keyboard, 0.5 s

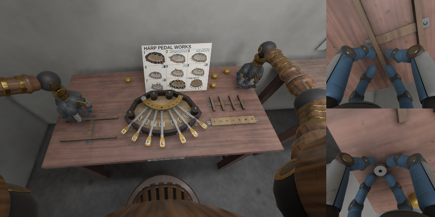R 559 800 694, 0 100 0, -56 0 83, 41, tips 0 -31 179, 31 0 178, 0 30 179, -31 0 179. L -459 740 414, 1 100 0, 48 0 -88, 38, tips 0 29 179, 29 0 179, -1 -29 178, -28 0 179. Base. Head -4 58. Camera 818, 0 85 53, 100 0 0

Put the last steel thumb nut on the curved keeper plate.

R> x13 thumb 0 8 0 index -6 0 0 middle 0 -7 0 ring 7 0 0
